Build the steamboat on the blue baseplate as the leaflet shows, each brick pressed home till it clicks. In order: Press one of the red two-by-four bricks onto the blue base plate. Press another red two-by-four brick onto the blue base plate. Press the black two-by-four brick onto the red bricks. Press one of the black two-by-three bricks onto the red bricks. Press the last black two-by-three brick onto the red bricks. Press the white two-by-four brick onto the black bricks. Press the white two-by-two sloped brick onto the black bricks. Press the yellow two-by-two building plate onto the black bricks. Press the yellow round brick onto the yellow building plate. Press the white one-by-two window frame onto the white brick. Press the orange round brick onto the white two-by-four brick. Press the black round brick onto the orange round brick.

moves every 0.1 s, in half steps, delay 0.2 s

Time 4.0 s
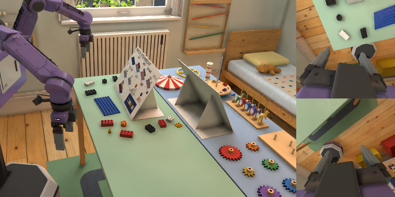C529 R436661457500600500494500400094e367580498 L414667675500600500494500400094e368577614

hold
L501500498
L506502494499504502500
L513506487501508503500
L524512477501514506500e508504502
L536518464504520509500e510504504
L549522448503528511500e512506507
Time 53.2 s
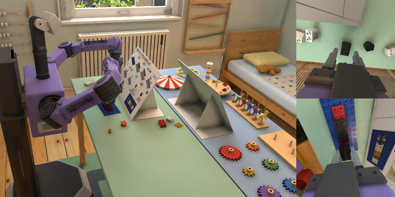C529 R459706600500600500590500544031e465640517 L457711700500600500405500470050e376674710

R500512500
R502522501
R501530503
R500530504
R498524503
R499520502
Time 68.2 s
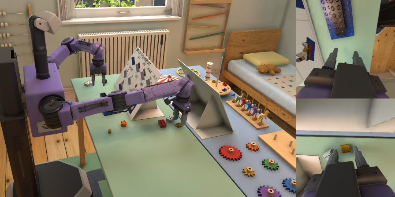C529 R554714573500600500555500417050e475670546 L437702645501600492400500494050e382666707

L445502590491552504500
L446500591491552504500
L446500591491552504500
L446502591491552504500
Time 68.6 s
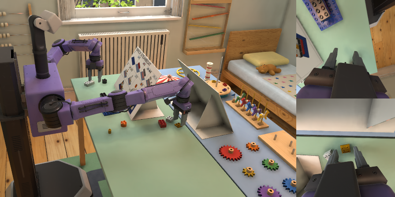C529 R554714573499600500555501417050e475670545 L429702658498599487402500520050e366671711

L447514587492552505500
L452528578492550505500
L464542558494540506500
L478548536497528505500
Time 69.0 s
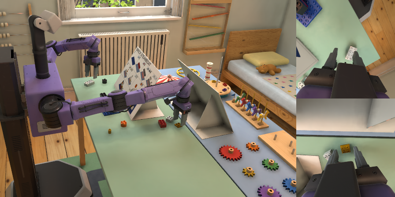C529 R554714573499600500555501417050e475670546 L421703671492598484411501546050e353674712

L490538517498516503500
hold
L497510501500504500500
hold
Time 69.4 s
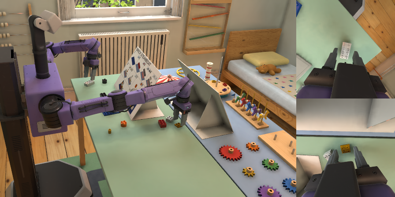C529 R554714573499600500555501417050e475670546 L417709677488598483419500559050e346677711

hold
hold
L500516500
L500534500
Re500496488 L500546500
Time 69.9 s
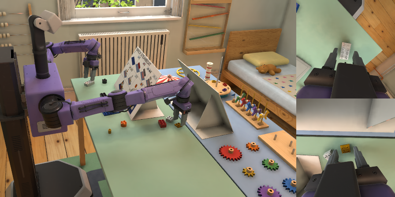C529 R554714573500600500555501417050e475670546 L417710677488598483420500560050e346677711

L500548500
L500534500
hold
hold
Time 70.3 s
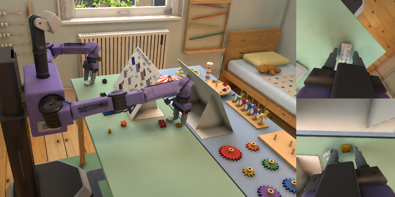C529 R554714573500600500555500417050e475670545 L417716677487598483420500560050e345678711

hold
hold
L498500499500500500460
L500500500500500500460
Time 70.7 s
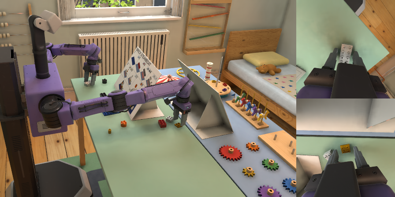C529 R554714573500600500555500417050e475670545 L417718677488598483420500560050e344678710

L500500500500500500469
hold
hold
hold
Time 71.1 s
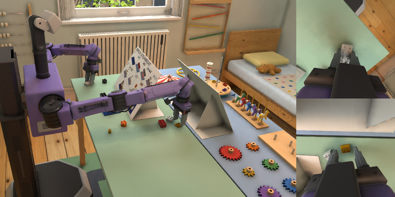C529 R554714573500600500555501417050e475670546 L417718677488598483420500560030e344678710

L501480498500496500500
L501456494500490500500
L513424475500478500500e530494504
Re501500491 L525404452500466500500
L543404423500454500500
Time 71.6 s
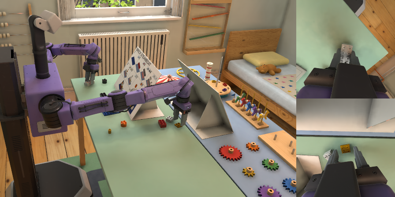C529 R554714573500600500555501417050e475670546 L417716677488598483419500558030e345678710

L555416400500450500500
L564442380500446500500
L571464370500446500500e622468493
Re500496493 L575484363498446499500e627474484
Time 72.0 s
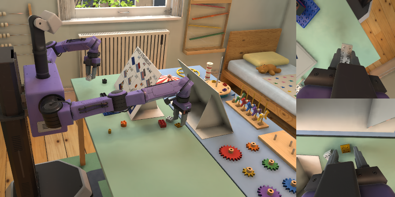C529 R554714573500600500555501417050e475670545 L422702668492598482409500541030e354675712

L576494361498446499500
L577498359498446499500
L575500358498446499500
L575500358498446499500e622462443
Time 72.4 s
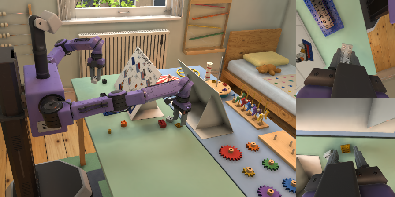C529 R554714573500600500555500417050e475670545 L433698649497598480401499514030e373670710

Re500498496 L576500361498446496500e620464431
L575500363498448496500e610462424
Re502494485 L571502370499450497500e602462417
Re501498491 L562510388499456497500
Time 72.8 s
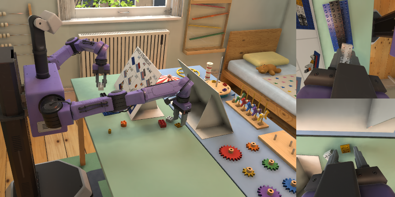C529 R554714573500600500555501417050e475670546 L444698628502598480401499486030e392663703

L550518411499464497500
L534528441498474499500
L519532465498484499500
L509532485
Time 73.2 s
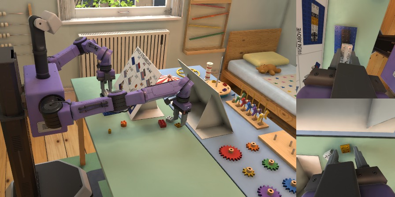C529 R554714573500600500555501417050e475670545 L454699610507598482407500463030e407658691

L503528495498496499500
hold
hold
hold
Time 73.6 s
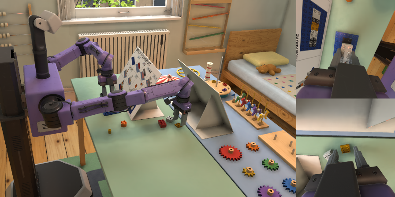C529 R554714573500600500555501417050e475670546 L457703606509598482410500457030e410658688

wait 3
L500500500
hold
hold
L500502500
Re500496488
L502506501
L500508500
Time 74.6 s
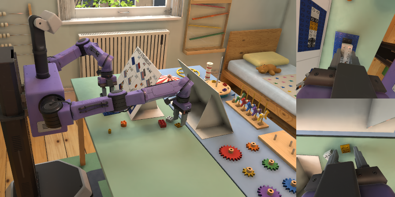C529 R554714573500600500555501417050e475670546 L457705606509598481410500456030e410659688

L500512500
L500516500
L500518500e502516501
Re500500493 L501522498
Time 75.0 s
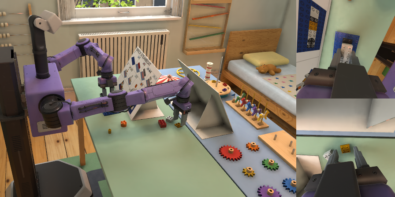C529 R554714573500600500555501417050e475670545 L457706606509598481410500456030e410660688

L501526498
L501528498
L501528498
L501522498
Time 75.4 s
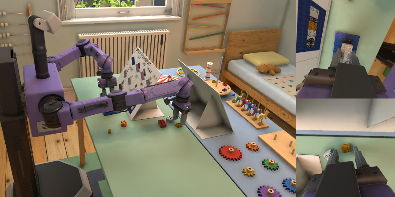C529 R553714573500600500555500417050e475670545 L457706606510598481410500456030e410661689

L501512498
L500502500
Re499496490 L500500500
hold
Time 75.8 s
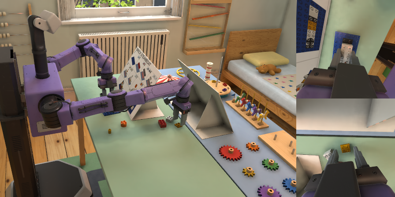C529 R553714573500600500555500417050e475670546 L457707606509598481410500456030e410661689

hold
hold
hold
hold
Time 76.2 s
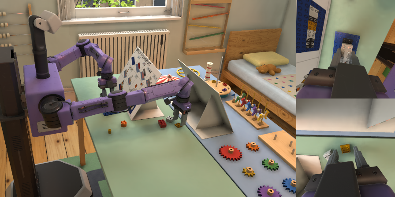C529 R554714573500600500555500417050e475670545 L457707606509598481410500456030e410660689

L500500500500500500513
hold
hold
hold
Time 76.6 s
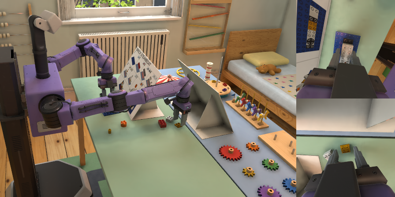C529 R554714573500600500555500417050e475669545 L457707606509598481410500456044e410660689

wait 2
L500478500e498494496
Re500498496 L495458504e492484498
Re501498494 L477448533502504501500e470482519
Re503494483 L455454566502506501503e441488546
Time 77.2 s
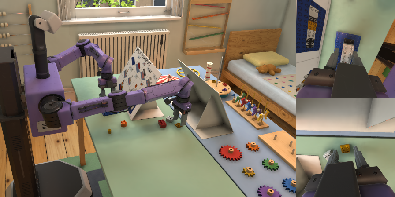C529 R554714573500600500555501417050e475670545 L457707606509598481410500456043e410660689

Re504492482 L442470603503510502500e415504570
Re504492482 L439484627503510502500e396518582
Re503492483 L445494642505512503500e387528581
Re502492485 L454500652505512503500e382534573
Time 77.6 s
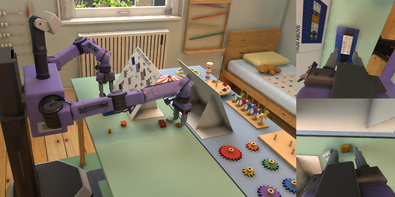C529 R554714573500600500555501417050e475670546 L452699613509598482409500458046e404658694

L465502657505512503500e386538559
Re502494485 L473502659505512503500e390538550
Re501496491 L482502660505512503500e400536537
Re501494487 L491502661505512503500e412532528
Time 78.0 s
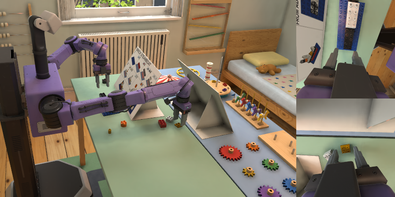C529 R554714573500600500555501417050e475670546 L445699635507598483407500464046e386663705

L502502661506512501500e428526517
Re501496491 L512502660506512501500e448522513
L527502659506512501500e468520506
Re500494488 L540502656506512501500
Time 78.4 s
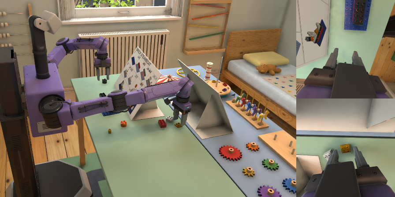C529 R554714573500600500555500417050e475670545 L443699658505599484405500470046e372668710

L560502647506512501500
L580502638506512501500
L600502620506512501500
L618502605506512501500e608496470
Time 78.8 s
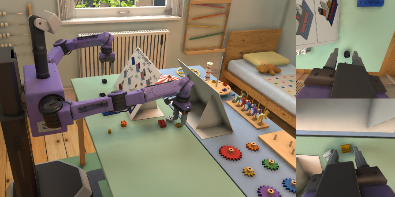C529 R554714573500600500555500417050e475670545 L448698682504599486403500476046e369670711

Re501500494 L634502584507512500500e628496456
Re501498491 L642502566507512500500e643496440
Re502494485 L646504549507512500500e651494422
L644508537506510499500e656492399
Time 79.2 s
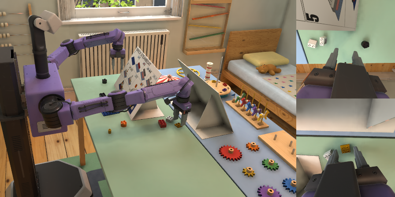C529 R554714573500600500555500417050e475670546 L464698699502599488402499482046e383669708

R498500499500500500500e504496490 L628524525506510499500
L609544518506508499500
L583558511506508499500
L552564506
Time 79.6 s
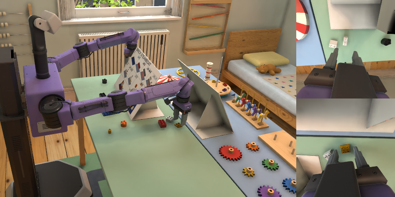C529 R554714573500600501555501417050e475670546 L485699706500599489401499488046e406668695

L528558503506504499500
L514542504
hold
hold
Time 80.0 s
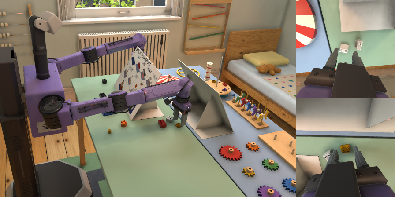C529 R554714573500600500555500417050e475669544 L495708707500600491400499491046e419669681

hold
R500500500
hold
hold
